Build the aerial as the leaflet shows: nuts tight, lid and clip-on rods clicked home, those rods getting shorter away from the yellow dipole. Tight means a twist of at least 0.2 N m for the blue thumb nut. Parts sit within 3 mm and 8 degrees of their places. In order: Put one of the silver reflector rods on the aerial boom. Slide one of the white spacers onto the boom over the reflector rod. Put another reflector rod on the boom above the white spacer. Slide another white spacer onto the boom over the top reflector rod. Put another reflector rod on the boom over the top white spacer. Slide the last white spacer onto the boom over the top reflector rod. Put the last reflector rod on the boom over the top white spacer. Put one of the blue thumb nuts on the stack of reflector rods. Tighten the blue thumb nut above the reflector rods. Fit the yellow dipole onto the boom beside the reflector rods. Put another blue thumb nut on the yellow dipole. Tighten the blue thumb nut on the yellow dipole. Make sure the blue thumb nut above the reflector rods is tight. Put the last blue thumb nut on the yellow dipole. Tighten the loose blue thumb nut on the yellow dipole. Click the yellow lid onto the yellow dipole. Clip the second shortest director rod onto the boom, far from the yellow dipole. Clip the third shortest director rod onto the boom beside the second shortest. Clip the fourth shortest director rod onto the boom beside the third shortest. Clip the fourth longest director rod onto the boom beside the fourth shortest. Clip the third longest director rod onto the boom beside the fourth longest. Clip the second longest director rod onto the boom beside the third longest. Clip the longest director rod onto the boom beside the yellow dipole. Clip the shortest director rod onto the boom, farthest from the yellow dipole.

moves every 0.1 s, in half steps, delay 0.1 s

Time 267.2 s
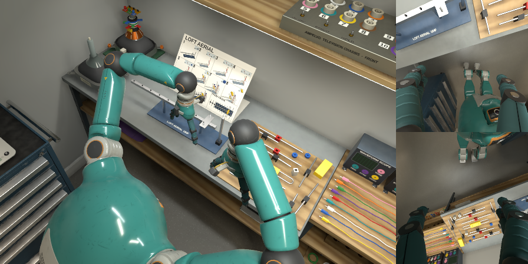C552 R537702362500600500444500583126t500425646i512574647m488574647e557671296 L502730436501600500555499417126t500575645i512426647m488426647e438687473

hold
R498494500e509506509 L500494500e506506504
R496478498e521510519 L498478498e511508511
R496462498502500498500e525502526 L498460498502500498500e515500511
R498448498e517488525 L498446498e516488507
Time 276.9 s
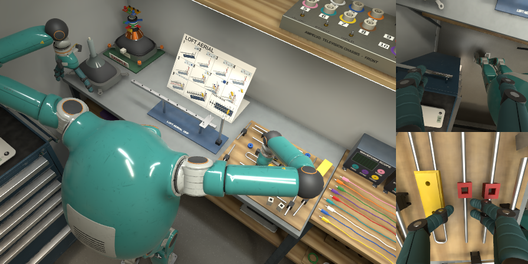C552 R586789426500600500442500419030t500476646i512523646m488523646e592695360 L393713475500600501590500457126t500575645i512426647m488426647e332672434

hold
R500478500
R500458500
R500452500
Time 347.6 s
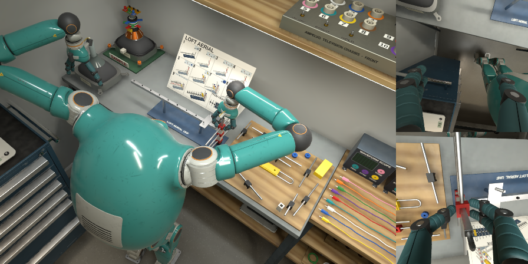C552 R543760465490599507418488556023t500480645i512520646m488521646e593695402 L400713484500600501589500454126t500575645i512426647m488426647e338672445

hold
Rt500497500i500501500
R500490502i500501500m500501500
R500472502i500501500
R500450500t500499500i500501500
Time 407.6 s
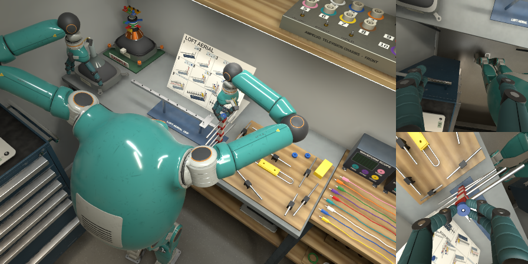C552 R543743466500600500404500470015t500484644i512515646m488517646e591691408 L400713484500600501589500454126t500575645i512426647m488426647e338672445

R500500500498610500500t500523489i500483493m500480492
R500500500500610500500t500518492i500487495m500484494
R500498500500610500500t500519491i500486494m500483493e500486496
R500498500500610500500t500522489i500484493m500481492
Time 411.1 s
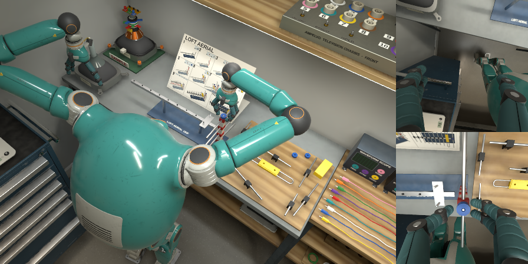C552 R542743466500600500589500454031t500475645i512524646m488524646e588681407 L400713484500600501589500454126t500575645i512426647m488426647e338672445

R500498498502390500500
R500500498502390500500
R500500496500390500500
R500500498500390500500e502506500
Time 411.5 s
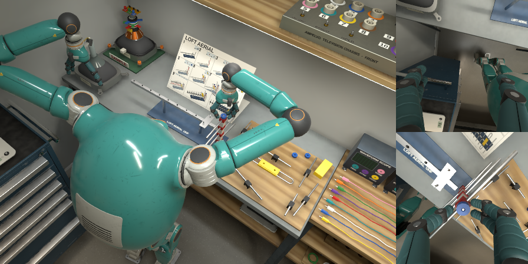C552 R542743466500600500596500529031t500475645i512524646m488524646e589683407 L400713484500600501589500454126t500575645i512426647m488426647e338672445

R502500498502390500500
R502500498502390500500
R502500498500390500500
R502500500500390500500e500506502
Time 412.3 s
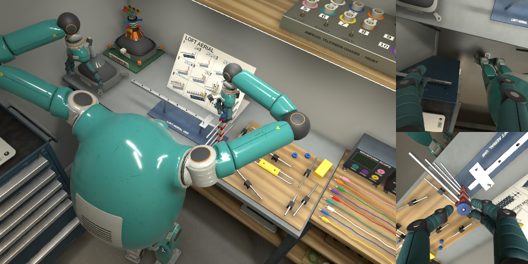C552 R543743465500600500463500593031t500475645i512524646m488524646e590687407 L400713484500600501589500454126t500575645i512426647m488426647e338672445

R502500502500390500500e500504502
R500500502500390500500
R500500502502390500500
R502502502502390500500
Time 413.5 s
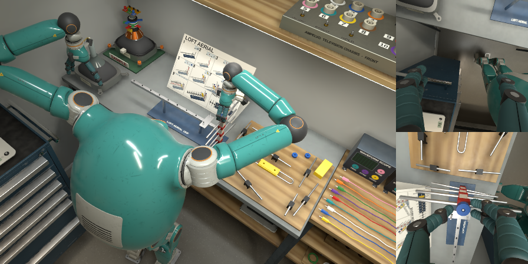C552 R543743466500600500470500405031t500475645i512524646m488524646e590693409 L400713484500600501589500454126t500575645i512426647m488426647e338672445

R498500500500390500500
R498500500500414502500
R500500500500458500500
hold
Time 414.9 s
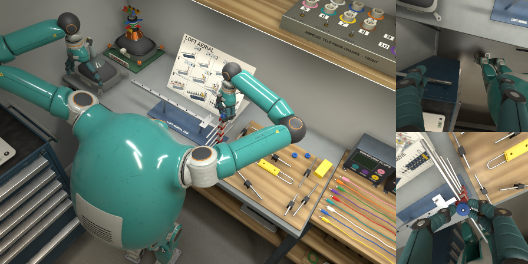C552 R543743466501600500548500412019t500482646i512518647m488518647e590695410 L400713484500600501589500454126t500575645i512426647m488426647e338672445

Rt500527485i500480491m500479490
Rt500525487i500482492m500480491
R500498500500524500500t500524488i500484494m500481492
R502498500500568500500t500521490i500486495m500483493
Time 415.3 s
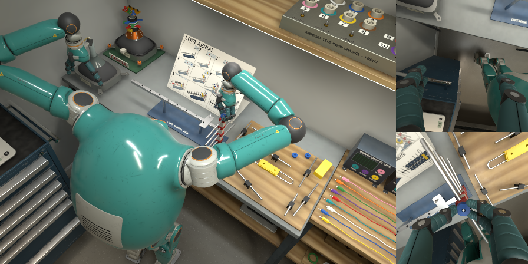C552 R543743466501600500546500411014t500484644i512515645m488516646e590695410 L400713484500600501589500454126t500575645i512426647m488426647e338672445

R502498500500600500500t500519492i500488496m500484494e500486496
R502498498500610500500
R502498498500610500500
R502500498500608500500
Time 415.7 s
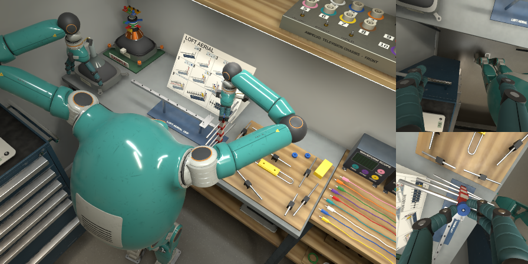C552 R543743466500600500476500403015t500484645i512516646m488516646e590693409 L400713484500600501589500454126t500575645i512426647m488426647e338672445

R502500498500610500500t500517492i500488496m500485494e500488496
R502500498500612500500t500516493i500489496m500486495
R500500498500610500500
R500500498500610500500t500515493i500490496
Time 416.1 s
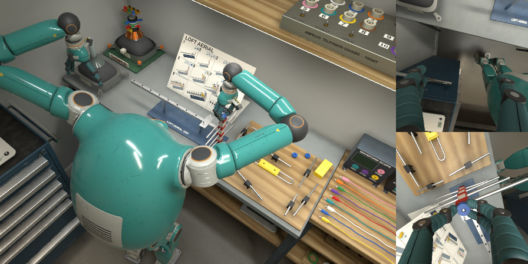C552 R544743466500600500413500451015t500484645i512516646m488516646e590691409 L400713484500600501589500454126t500575645i512426647m488426647e338672445

R500500498498610500500m500487495e500488496
R500500498498610500500
R500498498500610500500t500515494
R500500498500610500500
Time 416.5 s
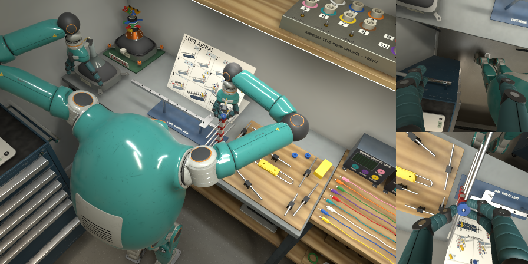C552 R543743465500600499405500531015t500484645i512516646m488517646e590689408 L400713484500600501589500454126t500575645i512426647m488426647e338672445

R498500500500612500500e500488496
R498500500500612500500t500517492i500488496m500485494
R498500500500610500500t500516493i500489496m500486495
R500500500500610500500t500515494i500490497m500487495
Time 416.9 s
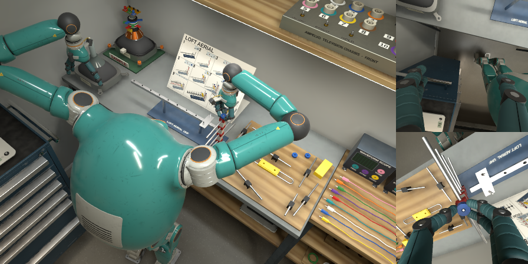C552 R543743465500600500458500591015t500484645i512516646m488516646e590687407 L400713484500600501589500454126t500575645i512426647m488426647e338672445

R500500500500610500500e498486498
R500500500500610500500t500516493m500486495
R500500502498610500500t500518492i500488495m500485494
R500500502498610502500t500520491i500486495m500483494
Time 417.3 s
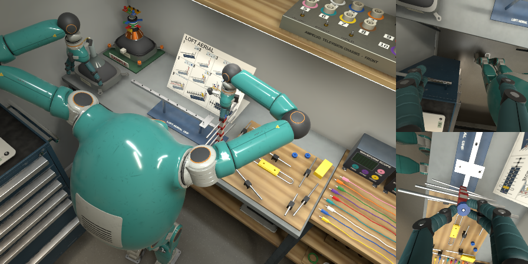C552 R542743465500600500538500593015t500484645i512516646m488516646e590685407 L400713484500600501589500454126t500575645i512426647m488426647e338672445

R500500502500612500500t500520490m500483493e496486500
R500500502500612500500t500518492i500488496m500485494
R500500502500610500500t500515494i500491497m500488496
R502500502500610500500t500513494i500492497m500489496
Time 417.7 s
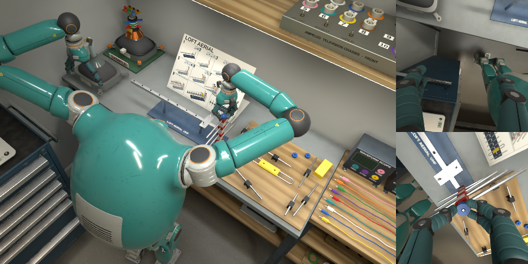C552 R542743466500600500594500535015t500484645i512515646m488516646e589683407 L400713484500600501589500454126t500575645i512426647m488426647e338672445

R502500502500610500500e496484500
R502500502500610500500
R502498500500584500500
R500500500500542500500
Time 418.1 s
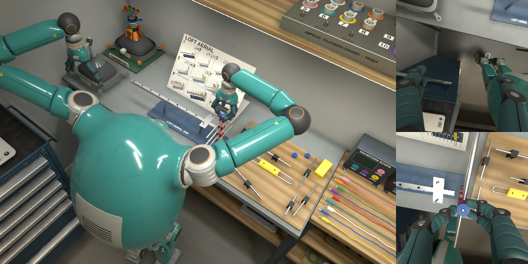C552 R542743466500600501590500457015t500483645i512515646m488516646e588680408 L400713484500600501589500454126t500575645i512426647m488426647e338672445

R500500500t500515494m500488496
Ri500491497m500488495
Rt500516493
Rt500508497i500495499m500494498
Rt500499500i500499500m500500501
Rt500498500i500501500m500501500
Rt500497500i500503500m500503500
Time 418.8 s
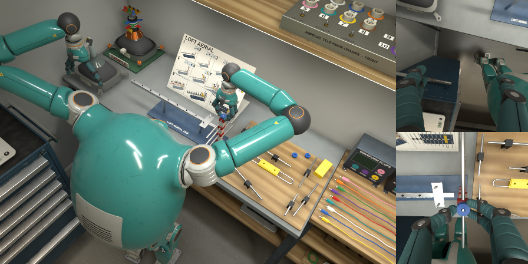C552 R542743466501600501585500448018t500482645i512516646m488517647e588680408 L400713484500600501589500454126t500575645i512426647m488426647e338672445

Rt500497500i500504500m500504500
Rt500495500i500506500m500506500
Ri500506500
Ri500504500
Rt500498500
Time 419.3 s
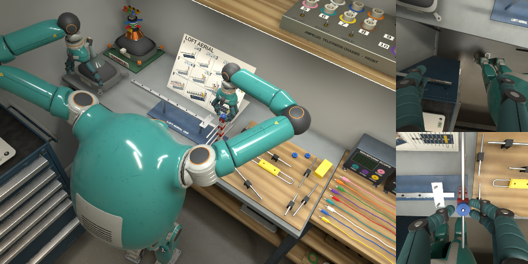C552 R542743466500600501585500448028t500477645i512522646m488522647e588680408 L400713484500600501589500454126t500575645i512426647m488426647e338672445

hold
R500500500500476500500
R500500498500432500500
R498500498500402500500
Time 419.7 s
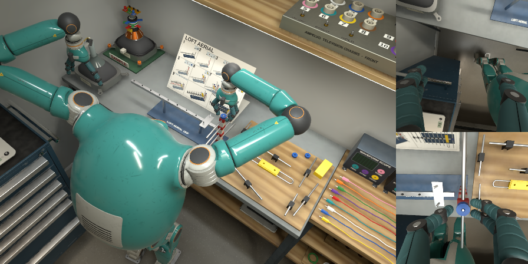C552 R542743466500600501589500454031t500475645i512524646m488524647e588680407 L400713484500600501589500454126t500575645i512426647m488426647e338672445

R500500498500392500500e502508500
R500500498500390500500
R500500498500388500500
R500500498500388500500
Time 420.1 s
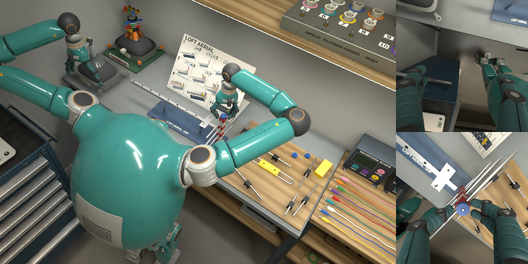C552 R542743466500600500596500529031t500475645i512524646m488524647e589682407 L400713484500600501589500454126t500575645i512426647m488426647e338672445

R502500498500390500500e502506498
R502500498500390500500
R502500498500392500500
R502502498500390500500
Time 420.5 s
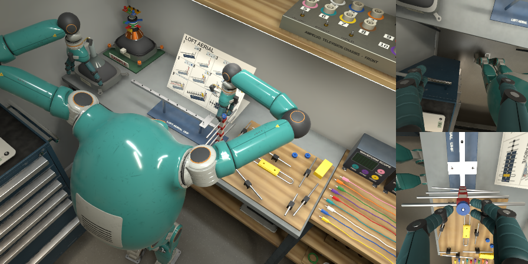C552 R543743465500600500544500590031t500475645i512524646m488524647e590685407 L400713484501600501589500454126t500575645i512426647m488426647e338672445

R502500500500390500500e502506498
R502500500500390500500
R502500502500390500500
R502502502500390500500
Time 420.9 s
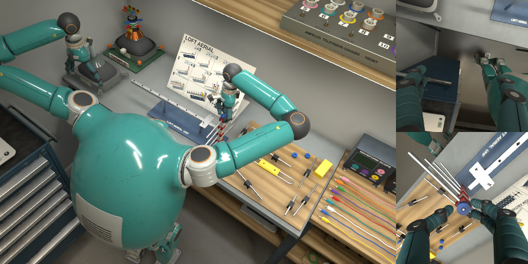C552 R543743465500600500464500593031t500475645i512524646m488524647e590687407 L400713484501600501589500454126t500575645i512426647m488426647e338672445

R502498502502390500500
R502500500500390500500e502504500
R500500502500390500500
R500500502500390500500
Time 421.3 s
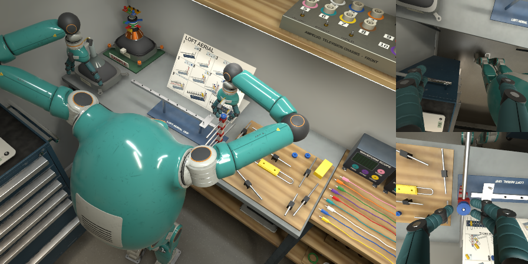C552 R544743465500600500407500537031t500475645i512524646m488524647e590689408 L400713484500600501589500454126t500575645i512426647m488426647e338672445

R500500502500390500500
R500500502500390500500e500506502
R500500502502390500500
R498500502502390500500
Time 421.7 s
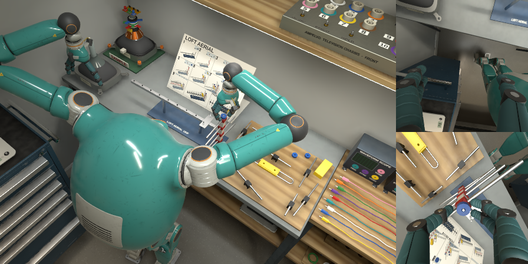C552 R544743466500600499410500457031t500475645i512524646m488524647e590691409 L400713484500600501589500454126t500575645i512426647m488426647e338672445

R498502502500390500500
R498500502500390500500e500504504
R498500502500390500500
R498498500502390500500
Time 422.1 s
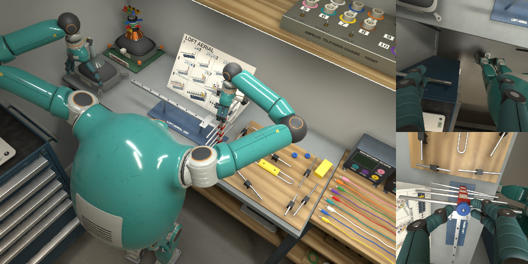C552 R543743466500600500471500404031t500475645i512524646m488524647e590693409 L400713484500600501589500454126t500575645i512426647m488426647e338672445

R498500500502390500500
R498500500500414500500
R500500500500458500500
R500500500
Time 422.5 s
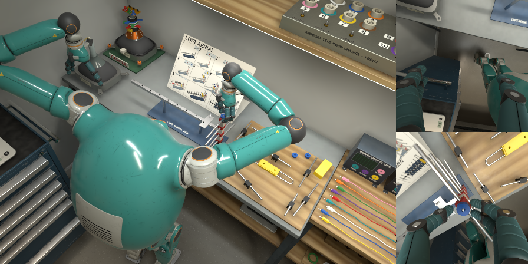C552 R543743466500600500544500410031t500475645i512524646m488524647e590695410 L400713484500600501589500454126t500575645i512426647m488426647e338672445

hold
hold
Rt500505500i500496500m500495500
hold
Rm500495500
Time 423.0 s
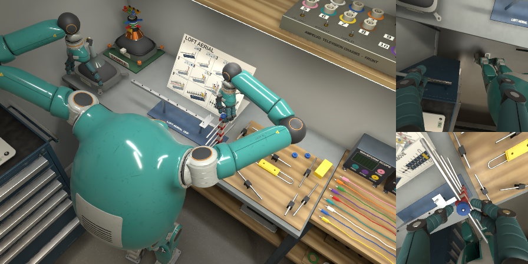C552 R543743466500600500548500412030t500476645i512523646m488523647e590695410 L400713484500600501589500454126t500575645i512426647m488426647e338672445

Rt500504500i500496500m500495500
Rt500504500i500496500m500495500
Rt500504500i500496500m500500499
Rt500501500i500501500m500498499
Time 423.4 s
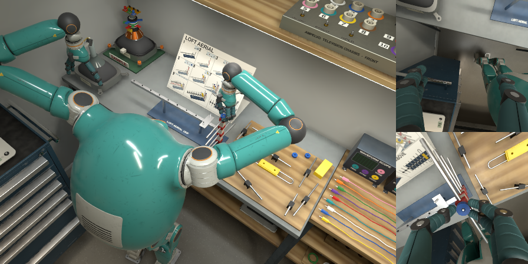C552 R543743466500600500548500412020t500481645i512518646m488518647e590695410 L400713484500600501589500454126t500575645i512426647m488426647e338672445

Rt500510496i500494498m500490497
Rt500518492i500487495m500483494
Rt500518492i500486495m500483494
R500500500500524500500
R502500500500566500500e500488496
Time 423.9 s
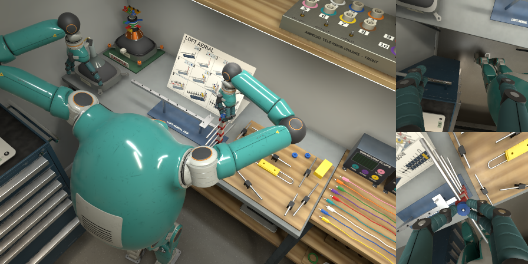C552 R543743466500600500548500412015t500484645i512515646m488517646e590695410 L400713484500600501589500454126t500575645i512426647m488426647e338672445

R502500500500596500500t500515493i500490496m500486495
R502500500498608500500
R502500500498610500500t500514493i500491496m500487495
R502500498500608500500t500514494i500491497e500488496
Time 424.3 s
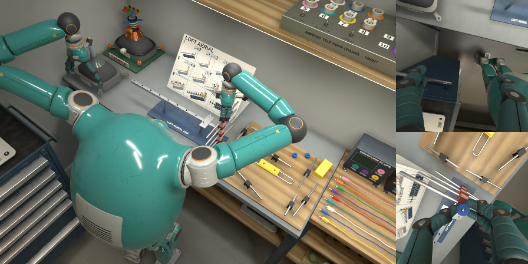C552 R543743466500600500487500401015t500484645i512515646m488516646e590693409 L400713484500600501589500454126t500575645i512426647m488426647e338672445

R502498498500608500500
R502498498500610500500
R502500498500610500500
R502500498500608500500e500488496
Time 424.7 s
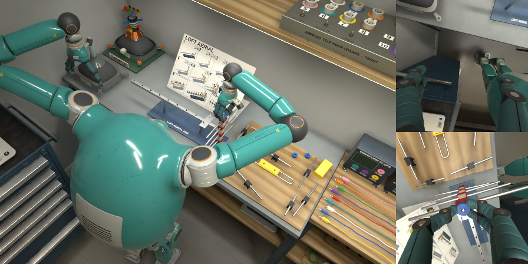C552 R543743466500600500419500441015t500484644i512516646m488517646e590692409 L400713484500600501589500454126t500575645i512426647m488426647e338672445

R500498498498610500500
R500498498498610500500
R500500498500608500500
R500500498500608500500e498486494
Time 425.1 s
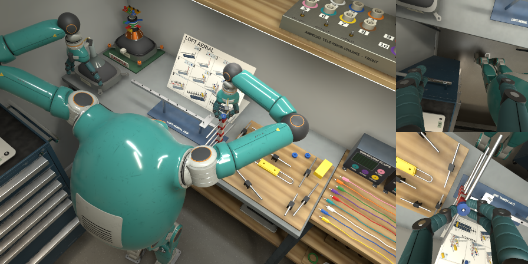C552 R543743465500600499402500519015t500484644i512516646m488517646e590690408 L400713484500600501589500454126t500575645i512426647m488426647e338672445

R500500498500610500500
R498500498500610500500t500516492i500488495m500485494
R498500500498610500500t500518491i500487494m500483493
R498498500498610500500t500517492i500488495m500484494
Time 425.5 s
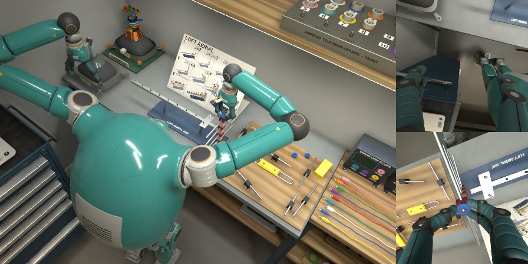C552 R543743465500600500446500584015t500484644i512516646m488517646e590688407 L400713484500600501589500454126t500575645i512426647m488426647e338672445

R498498500500608500500t500514494i500490496m500487495e498486498
R498498500500610500500t500516493i500489496m500485495
R500498500500610500500t500515493i500490496m500486495
R500498502500610500500t500517492i500488495m500484494
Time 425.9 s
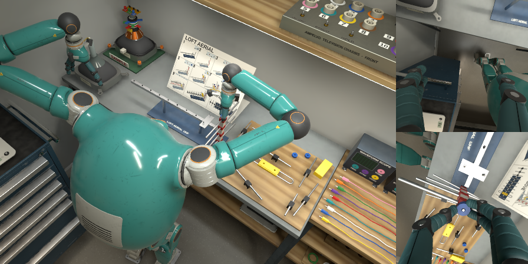C552 R543743465500600500524500597014t500484644i512515645m488516646e590685407 L400713484500600501589500454126t500575645i512426647m488426647e338672445

R500498502500586500500t500520491i500486495m500483493e498488500
R500498500500544500500t500522489i500485494m500481492
hold
Rt500521489
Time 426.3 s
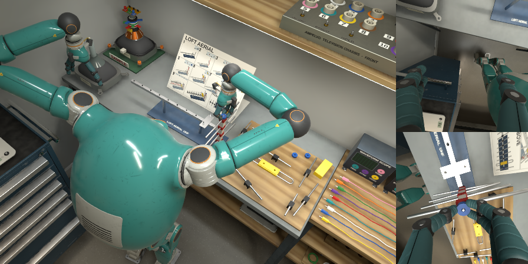C552 R542743465500600500574500567014t500485644i512515645m488516646e589684407 L400713484500600501589500454126t500575645i512426647m488426647e338672445

Rt500520490i500486494m500482493
R502498500500522500500t500529483i500478490m500475488
R500498502500558500500t500532480i500476488m500472486
R500498502500564500500t500533479i500475487m500471485
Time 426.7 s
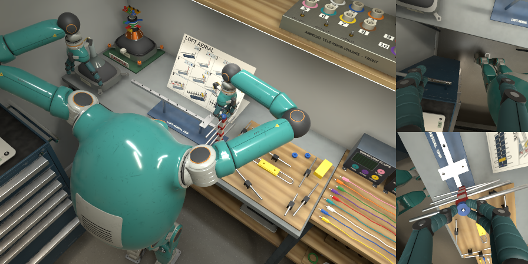C552 R542743465500600500581500558013t500485644i512514645m488516646e589684407 L400713484500600501589500454126t500575645i512426647m488426647e338672445

R500498500500536500500i500475488m500471486
Rt500532480
Rt500533480
R502498500500502502500
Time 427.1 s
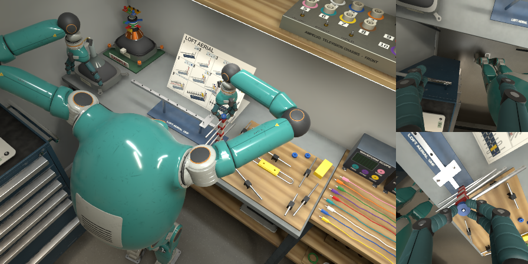C552 R542743466500600500592500539013t500485644i512514645m488516646e589683408 L400713484500600501589500454126t500575645i512426647m488426647e338672445

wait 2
Rt500518492i500487495m500485494
Rt500501500i500499500m500499500
Rt500499500i500501500m500501500
Rt500498500i500503500m500503500
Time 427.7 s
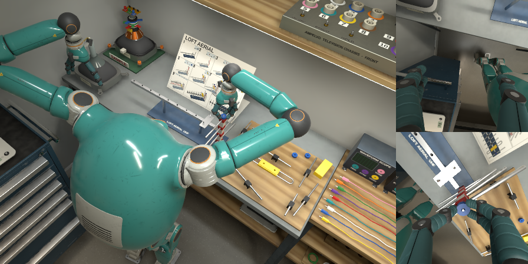C552 R542743466500600500592500538016t500483645i512515646m488517647e589683407 L400713484500600501589500454126t500575645i512426647m488426647e338672445

Rt500497499i500504499m500503499
Rt500495500i500506500m500506500
Rt500494500i500507501
Ri500506501
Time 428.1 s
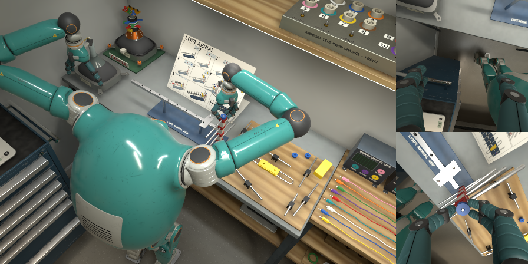C552 R542743466500600500593500538024t500479645i512519645m488521646e589683407 L400713484500600501589500454126t500575645i512426647m488426647e338672445

Ri500503501
hold
R500490500
R500474500
R500464500500498500500t500500501
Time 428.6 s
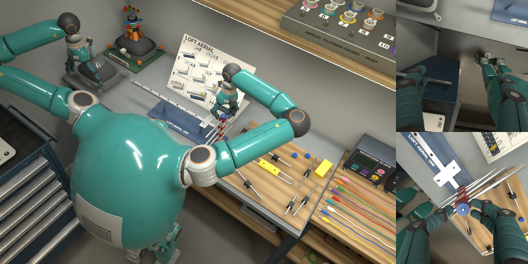C552 R542742466499600500593500538031t500475645i512524647m488523647e589683407 L400713484500600501589500454126t500575645i512426647m488426647e338672445

R502466500500496500500
R506476504500490500500
R508488506500484500500
R508496506500484500500
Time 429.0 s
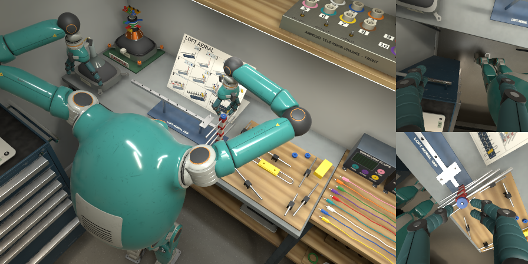C552 R543736466499600500591500541031t500475646i512524647m488523647e589680407 L400713484500600501589500454126t500575645i512426647m488426647e338672445

R508498504500486498500
R506498504500490498500
hold
hold
